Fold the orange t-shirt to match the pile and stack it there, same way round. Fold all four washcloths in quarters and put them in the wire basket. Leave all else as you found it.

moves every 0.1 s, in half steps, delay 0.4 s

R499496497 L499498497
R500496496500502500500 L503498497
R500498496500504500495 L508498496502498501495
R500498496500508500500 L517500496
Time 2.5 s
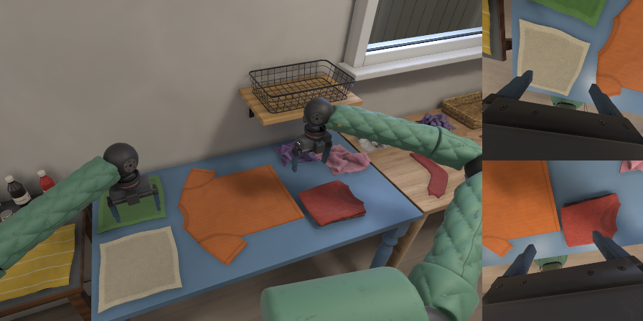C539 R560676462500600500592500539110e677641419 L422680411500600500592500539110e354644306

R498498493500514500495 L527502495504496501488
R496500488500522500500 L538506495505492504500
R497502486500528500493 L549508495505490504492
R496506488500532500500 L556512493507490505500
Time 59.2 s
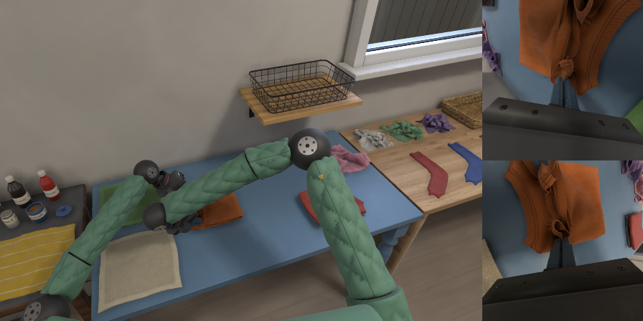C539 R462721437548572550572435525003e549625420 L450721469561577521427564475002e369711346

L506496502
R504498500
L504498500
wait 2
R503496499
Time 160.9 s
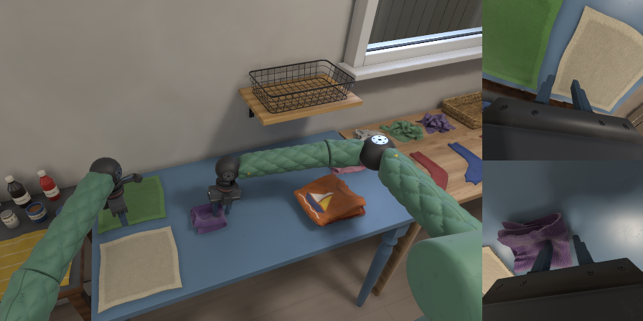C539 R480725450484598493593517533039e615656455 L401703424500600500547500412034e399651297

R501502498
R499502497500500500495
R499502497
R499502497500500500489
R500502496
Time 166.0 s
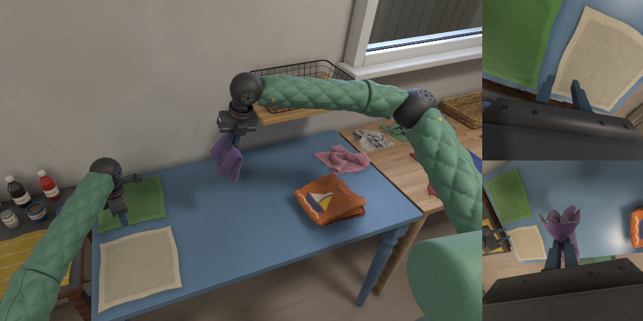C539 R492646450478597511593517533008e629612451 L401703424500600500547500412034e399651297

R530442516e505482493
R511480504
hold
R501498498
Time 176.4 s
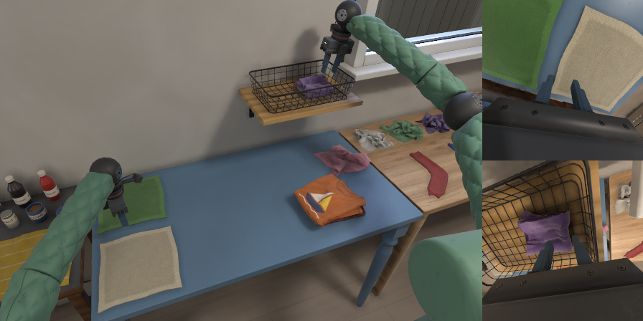C539 R585625546487599504594511532037e668615451 L401703424500600500547500412034e399651296

R505484493501502496500
hold
R503498499500500500500
hold
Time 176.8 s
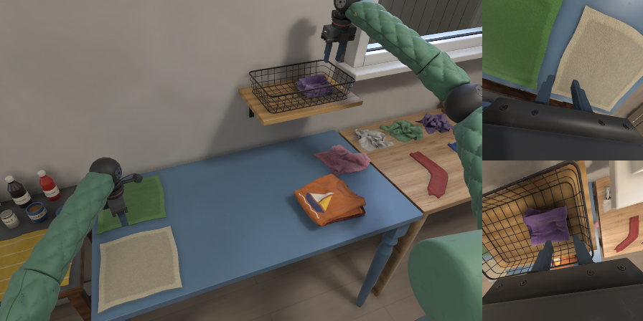C539 R586613543496599509596502530040e665607449 L401703424500600500547500412034e399651296

hold
hold
hold
R507496494 L508494501
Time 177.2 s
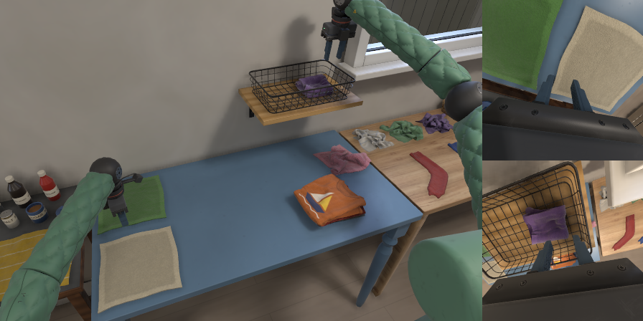C539 R586611542497600510596500529040e664606448 L401703424500600500547500412034e399651296

R511494489501502503500 L515492501501500498500
R518492481500504504500 L526490503
R523488472500506504500e518502498 L537488505501502496500
R530486464500510506500e532502495 L550484508501502496500
R536484456501512509500 L560480510504502495500
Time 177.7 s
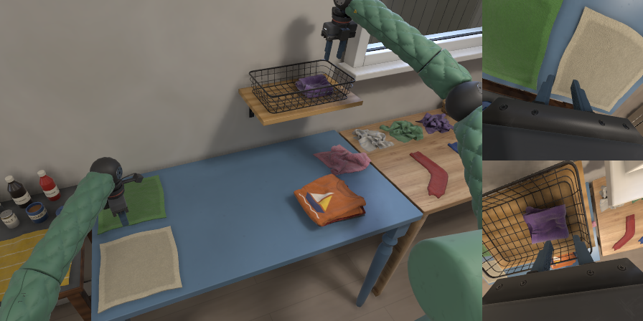C539 R586611542497599510596500529040e665606448 L401703424500600500547500412034e399651296

R542484450501514509500 L575478515505502493500
R547486443500516511500 L585476517503502493503
R548488439500518513500 L595476520503502491500e509498546
R549492437501520513500 L603476521503502491500e509498546
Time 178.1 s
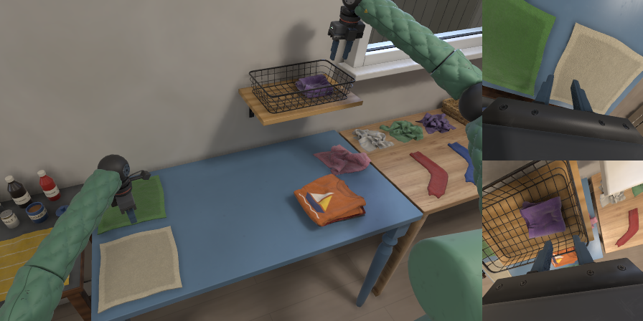C539 R591609536494599511597504523040e674606447 L410701426503600501546500411034e399651298

R546494438501522513500 L606474520503502491500e510502548
R542494443500520513500 L606476520504502489500e510498547
R538502448496522511500 L608482521504502489500
R534506455493524508500 L605482522506502489500
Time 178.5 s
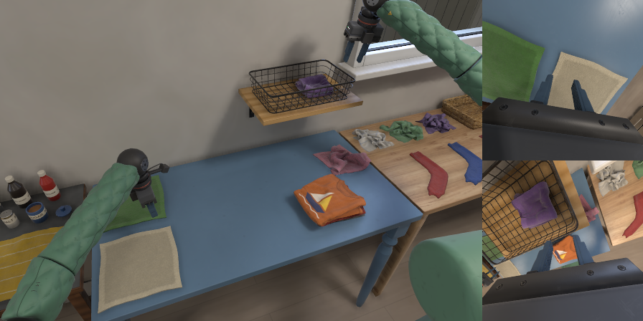C539 R600606523487598513599511511040e690609443 L428696429509600504545500411037e400651302

R531516458489526507500 L605486522506502489503
R528528459487526506500 L606488520504502489500e516504555
R528540459487526506500 L606490520503502491500
R527546461488526504500 L606492520505502491500
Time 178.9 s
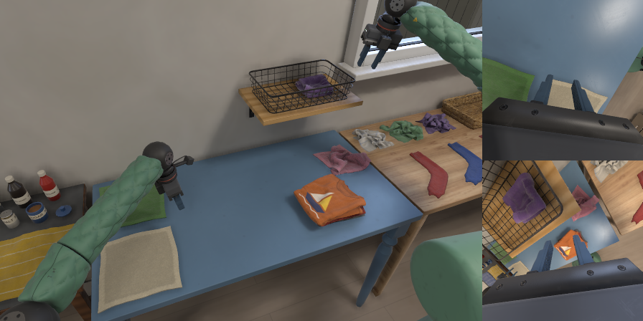C539 R608606512481597515598520494040e706613437 L451692434516599507543499410037e402650309

R526554465488526504500e536526484 L606498520506502489500
R521560467488526504500 L602498519508502490500
R519566466487528506500 L606500520508502490500e526510563
R516564470489526507500 L601498521507500492500e526506563
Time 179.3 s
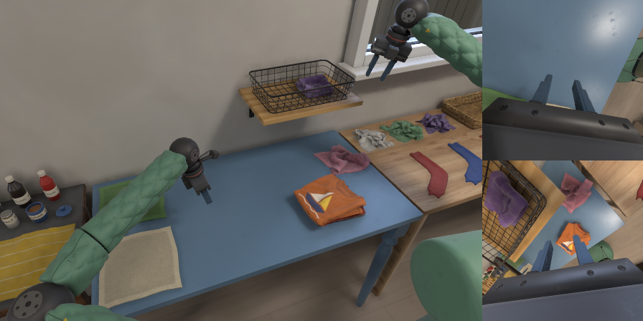C539 R615614504480597511594522473040e716618433 L474690439523597510542499409040e405650319

R514564473490526505500 L604498519507500492500e528510564
R512564474488526504500e507518498 L602498519507502492500e532516563
R508564478489524507500e521528489 L604500519508502490500e536516565
R506560477492520510500 L603500521508502490500
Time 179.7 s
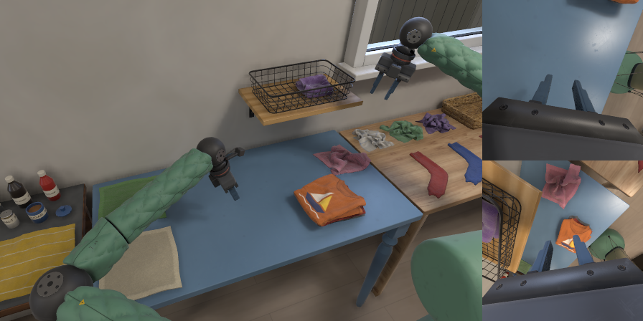C539 R619628497478597506585523453040e726624428 L497691443529595514541501409040e409652330

R508564478493518508500 L604502519507502492500
R508566479491518507500 L604500519507502492500
R505570481491520507500 L604502519508502490500e548518567
R505574481493520508500 L603504521508500490500e551516568
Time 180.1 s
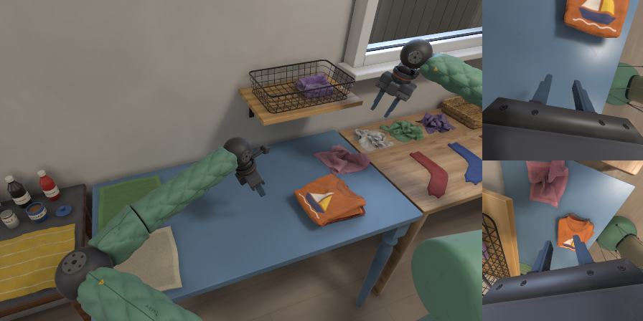C539 R622643493474597503574522437040e733630423 L519691448535592519540503408040e415653343

R505574481493518508500 L603506521508500490500e554518567
R506578483493518508500 L604510519507502492500e555524565
R503570486493518508500 L597504519509502493500e556518561
R503572486493516506500 L590510516507502492500e556524557
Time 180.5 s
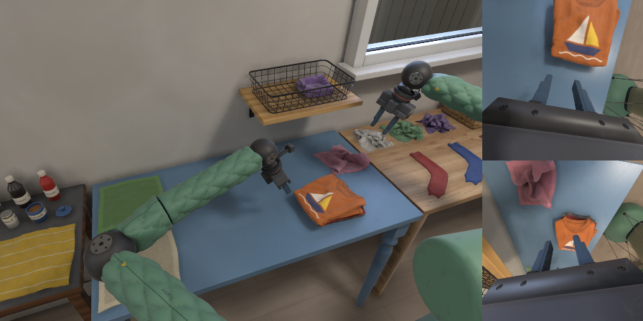C539 R623658489469595501563521425040e740637418 L542692453541589522539505408040e424656356

R500562489493514506500 L580508515507500494500
R501558492494514504500 L570508513505500493500
R500548494496512505500 L560506512505500493500
R500542494497508503500 L552506509504500495500
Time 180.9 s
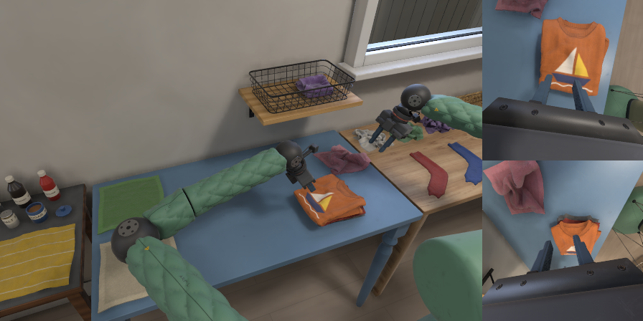C539 R625675486464593500551520416040e745644413 L564694457546585527539508408040e435659369

R500532496497506503500e499506502 L541504505503502497500
R500526496497506503500e499502502 L533502504503502497500
R499514497 L520502503
R499508497500502500500 L513500500
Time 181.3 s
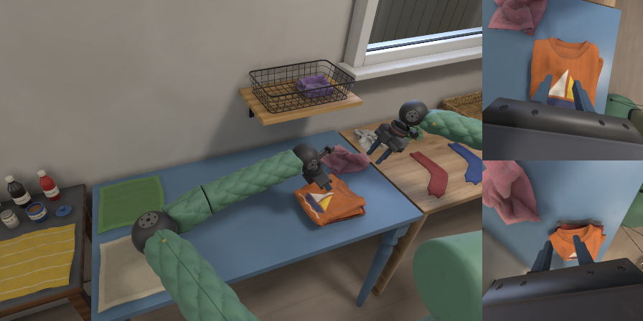C539 R625688485460592500542518411040e748648410 L579697461549582529539509408040e444662378

hold
hold
L499496497
hold
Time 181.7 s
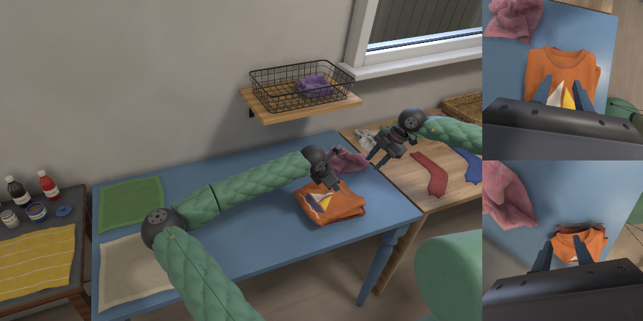C539 R625693485459591500539517410040e749649409 L585698462551581530538510408040e449664381

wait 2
R497496497 L497498497
R495496496 L495498496
R495496496
hold
L499496497
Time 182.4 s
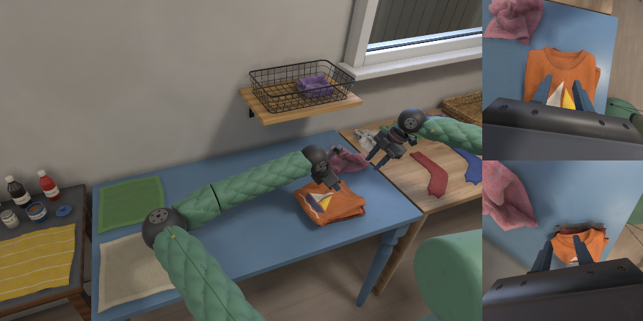C539 R625694485459591500539517409040e749649409 L586698462551581530538510408040e449664382

hold
B501499500
B506495500
B512488500
B519481500
